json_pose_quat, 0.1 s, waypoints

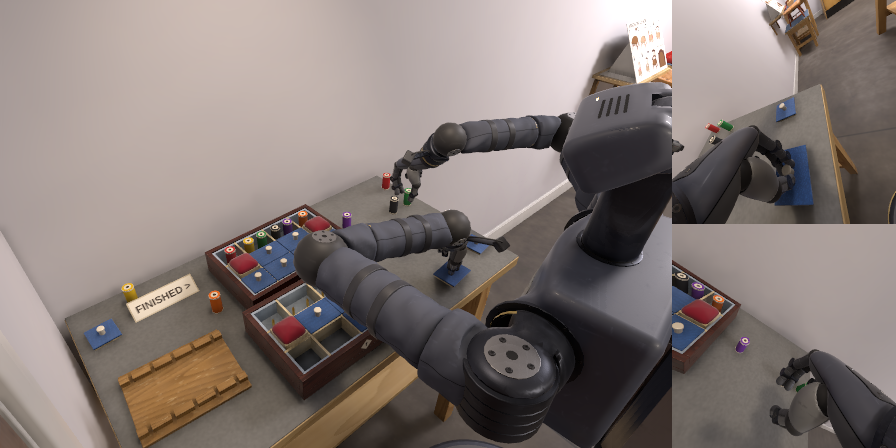R 538 -243 148, 0 0 -100, 97 -23 0, 28, tips 15 25 124, 24 68 125, 6 68 125, -10 40 66, -21 39 60. L 343 -195 40, 0 0 -100, -35 94 0, 4, tips 14 -36 124, 24 -56 126, 6 -53 125, -10 -40 62, -21 -40 56. Base. Camera 11 584 776, 55 -58 -60, -73 -69 0
{"right": {"position": [0.538, -0.243, 0.148], "rotation": [0.001, -0.785, -0.619, 0.000], "gripper": 0.028, "thumb": [0.015, 0.025, 0.124], "index": [0.024, 0.068, 0.125], "middle": [0.006, 0.068, 0.125], "ring": [-0.010, 0.040, 0.066], "little": [-0.021, 0.039, 0.060]}, "left": {"position": [0.343, -0.195, 0.040], "rotation": [0.002, -0.178, 0.984, 0.000], "gripper": 0.004, "thumb": [0.014, -0.036, 0.124], "index": [0.024, -0.056, 0.126], "middle": [0.006, -0.053, 0.125], "ring": [-0.010, -0.040, 0.062], "little": [-0.021, -0.040, 0.056]}, "base": [0.000, 0.000, 0.000]}

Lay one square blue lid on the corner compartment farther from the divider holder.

{"right": {"position": [0.513, -0.258, 0.138], "rotation": [0.002, -0.849, -0.528, 0.001], "gripper": 0.029, "little": [-0.022, 0.039, 0.060]}, "left": {"position": [0.348, -0.165, 0.074], "rotation": [0.003, -0.183, 0.983, -0.001], "gripper": 0.000, "thumb": [0.016, -0.047, 0.121], "index": [0.022, -0.048, 0.123], "middle": [0.006, -0.050, 0.123], "ring": [-0.010, -0.040, 0.059], "little": [-0.021, -0.040, 0.054]}}
